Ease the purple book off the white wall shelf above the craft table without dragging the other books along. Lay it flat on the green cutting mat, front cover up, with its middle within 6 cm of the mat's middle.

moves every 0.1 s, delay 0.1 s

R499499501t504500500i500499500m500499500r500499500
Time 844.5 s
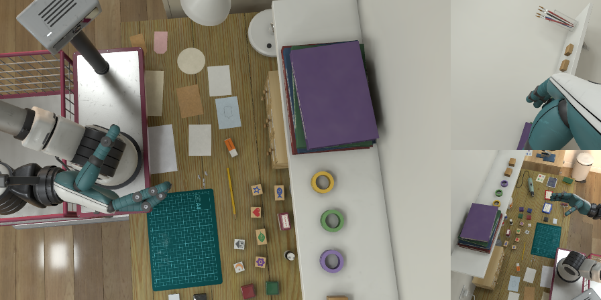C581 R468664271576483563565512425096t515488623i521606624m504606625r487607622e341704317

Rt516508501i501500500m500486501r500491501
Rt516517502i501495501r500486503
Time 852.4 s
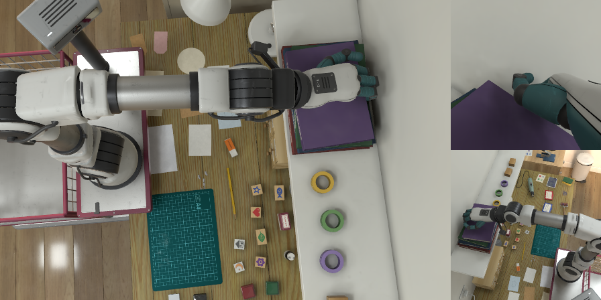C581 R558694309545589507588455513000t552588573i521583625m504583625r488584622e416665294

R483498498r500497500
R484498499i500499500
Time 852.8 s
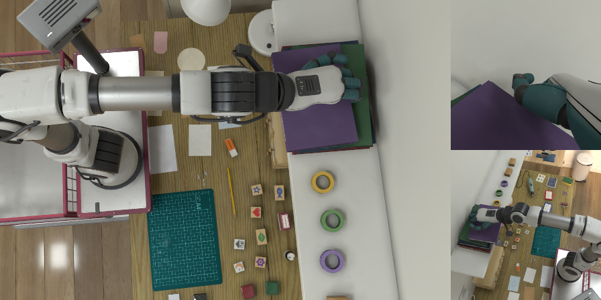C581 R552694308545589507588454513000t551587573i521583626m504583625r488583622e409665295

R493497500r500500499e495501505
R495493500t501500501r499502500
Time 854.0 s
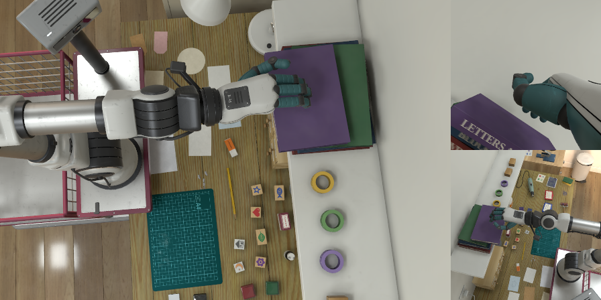C581 R528686303571570510569429511000t552588573i521583625m504583625r487584622e378673282

R477504495502500489500
R481503497501500491500t499500500
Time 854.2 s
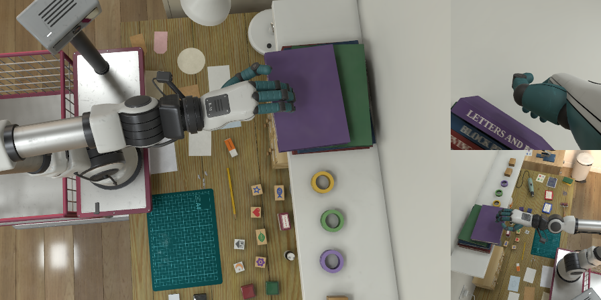C581 R523687301578561512561421509000t552588573i521583625m504583625r487584622e373678270

R484502498501500493500
R491500500
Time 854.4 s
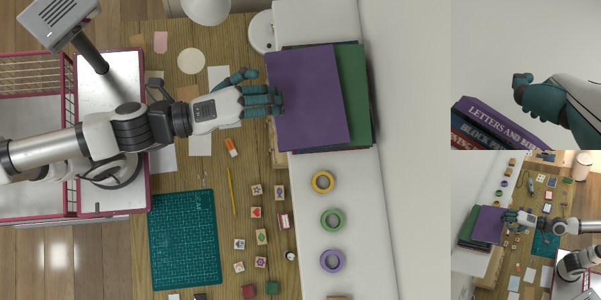C581 R519688300582555513555417508000t552588573i521583625m504583625r487584622e370681262

hold
Rt499500499
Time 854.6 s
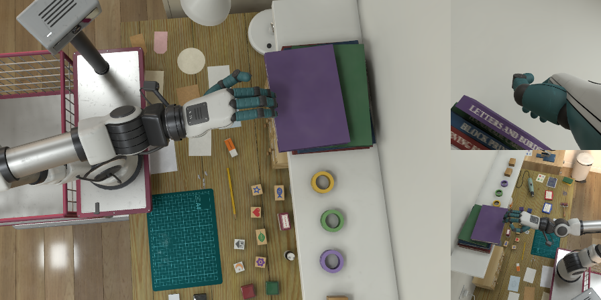C581 R517688300584553513552415507000t552587573i521583625m504583625r487584622e368683260

hold
R499500501500500499500t506493508i500493500m500495500r500495500
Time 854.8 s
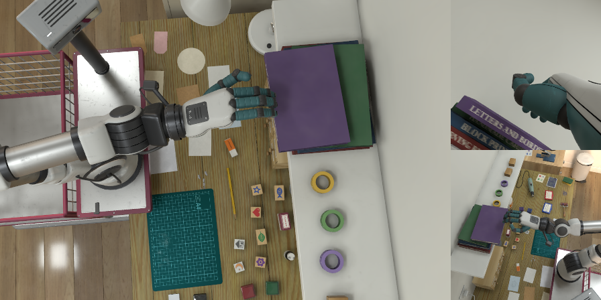C581 R517688300584553513553415507000t551587573i521583625m504583625r487584622e369683260

R500503501500501496500t509475527i500490500
R501507502500501492500t493455542i500495500m500495500r500495500
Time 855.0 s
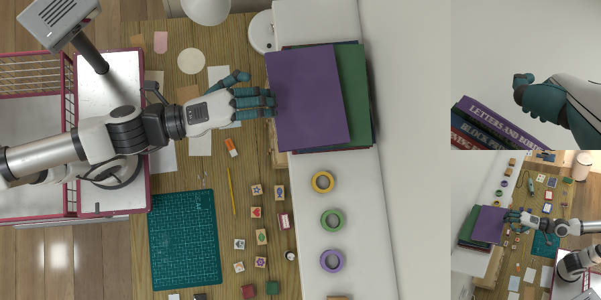C581 R517688300584553513552415507000t552586574i521582626m504582625r487583622e369683260

R504508502501501489500t461442541i500496500m500495500r500495500
R507506503502500488500t457457525i500499500m500501500r500495500
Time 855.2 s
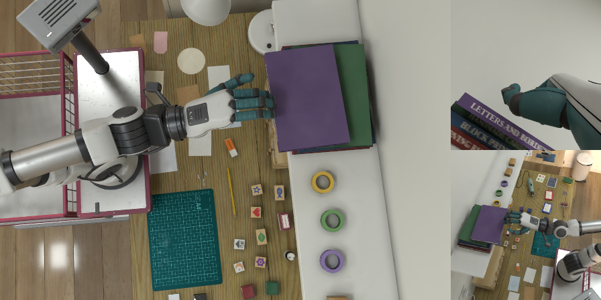C581 R518690300587548512547412507000t558564599i521575626m504578625r487579622e371683255

R509504503502500489500t471481508i500496500m500500499
R509502503501501490500t489481501i500499500m500497500
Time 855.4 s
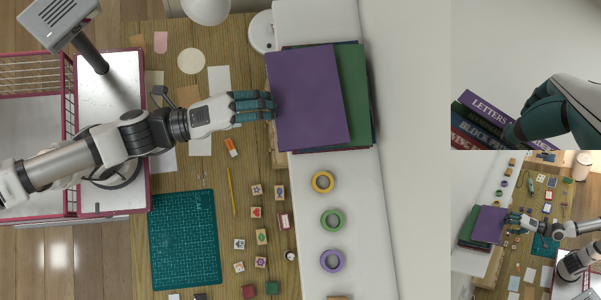C581 R520691300591539513539408505032t526528623i521574626m504576625r487576622e377683249

R509501503500501492500t497489500
R510500503500500495500t498495500m500500501e521493498
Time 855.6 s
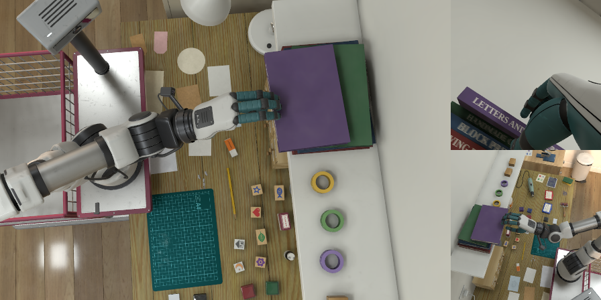C581 R522692300594532513532405504038t517521625i521573626m504577625r487574622e382681247

R511499503501500497500t500511498i500494498m500497499e519493500
R511499503t500506500i500501500m500499500e515493504
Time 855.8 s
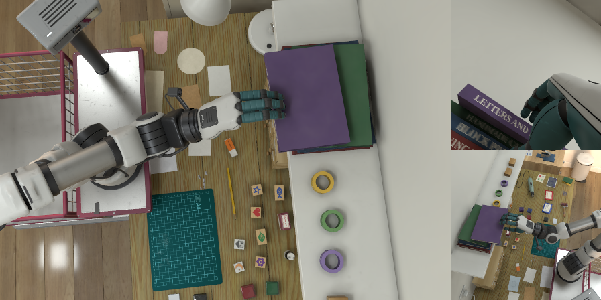C581 R525692301595529513528404504045t515514624i521573626m504574625r487574622e387680247

R509499503t501508499i500497499m500496499e511494505
R506498502t500499501i500503501m500501501e507496503
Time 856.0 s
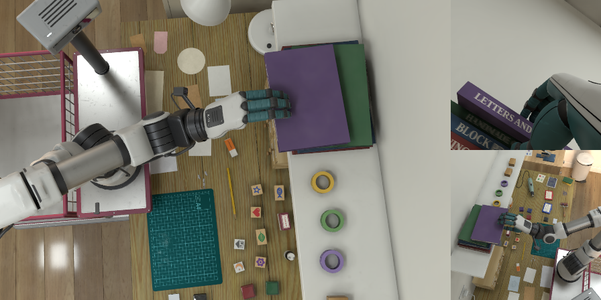C581 R528692301595527513527404503036t515521624i521571625m504573625r487574622e391678248

Rm500501500
hold
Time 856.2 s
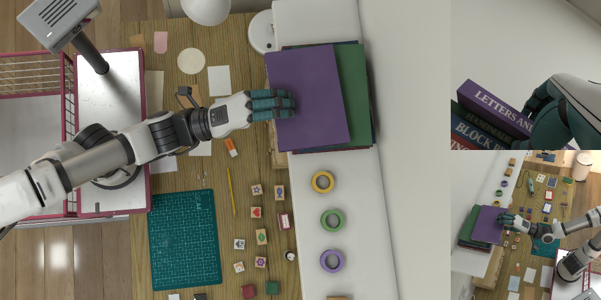C581 R529692301595527513527404503033t516523624i521571625m504572625r487574622e392678249

Ri500501500
hold
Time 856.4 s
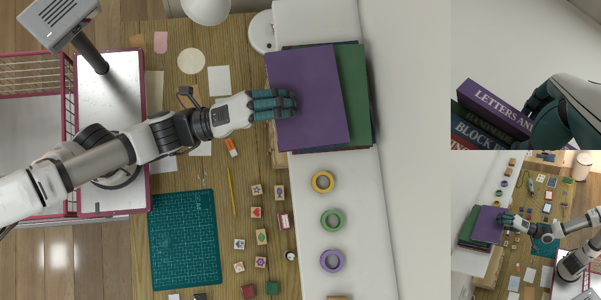C581 R529692301595527513527404503038t515520625i521573625m504574625r487574622e392677249

Rt500506500i500495500m500496500r500494500
hold
Rt500506500i500495500m500496500r500494500
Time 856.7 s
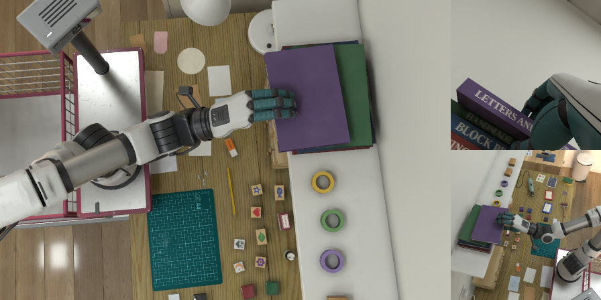C581 R529692301595527513527404503030t515525625i521569626m504571625r487570622e392677249

Rt500505500i500494500m500496500r500494500
Rt500505500i500495500m500496500r500494500
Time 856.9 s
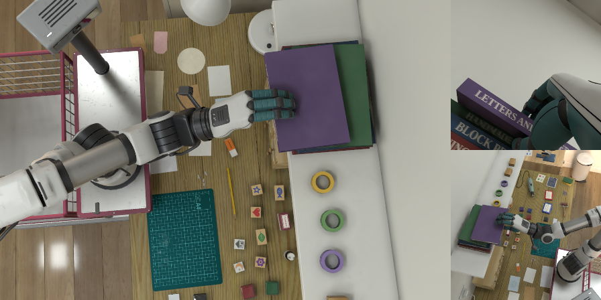C581 R529692301595527513527404503026t515527625i521568626m504569625r487568622e392677249

Rt500505500i500494500m500496500r500494499
Rt500505500i500499500m500496501r500494499
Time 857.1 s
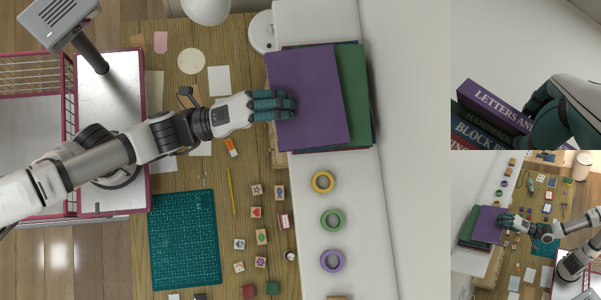C581 R529692301595527513527404503021t515530625i521565626m504566625r487564622e392677249

Rt500500499m500496500r500499500
Rm500495500
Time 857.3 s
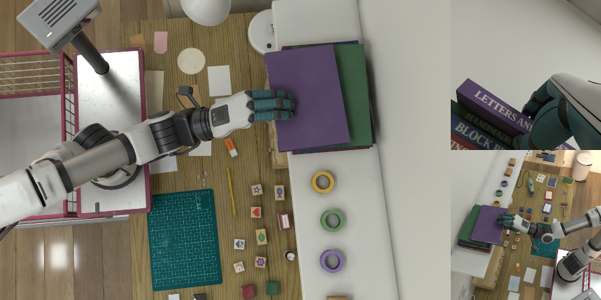C581 R529692301595527513527404503019t515530625i521564626m504564626r487562622e392677249

Rt500510497i500493498m500498499r501497499
Rt502523493i499486496m500495498r501496498
Rt503533487i499481493m500492496r501494498
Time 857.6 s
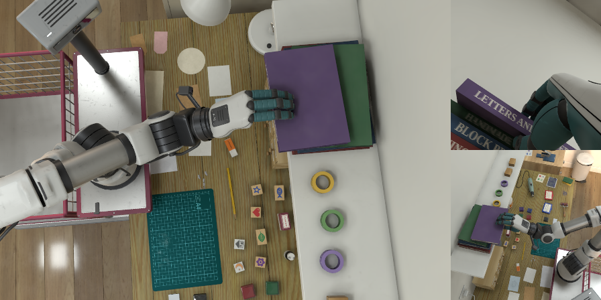C581 R529692301595527513527404503018t515531624i521563626m504564626r487562622e392677249

Rt504533486i499481493m500491496
R499495501
